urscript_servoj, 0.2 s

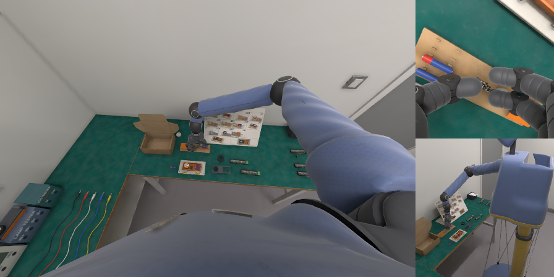R joints 74 18 -108 93 -64 -16 54, 667 30 44, 0 6 -100, -33 94 6, 7, tips 0 -15 158, 15 14 159, -15 15 160. Torso joints 889. Base. Head -5 55. Camera 131 -11 934, 57 -5 -82, -9 -100 0
servoj([1.2841, 0.3173, -1.8904, 1.6217, -1.1154, -0.2791, 0.9376])
rq_move(244)
set_thumb([0.000, -0.015, 0.158])
set_index([0.015, 0.014, 0.159])
set_middle([-0.015, 0.015, 0.160])
set_torso([0.889])
set_base([0.000, 0.000, 0.0000])
set_head([-0.0866, 0.9601])

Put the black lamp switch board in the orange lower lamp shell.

servoj([1.3321, 0.2936, -1.9448, 1.6889, -1.1140, -0.2443, 0.7025])
rq_move(245)
set_thumb([0.000, -0.014, 0.158])
set_middle([-0.015, 0.013, 0.159])
set_base([0.000, 0.000, -0.0003])
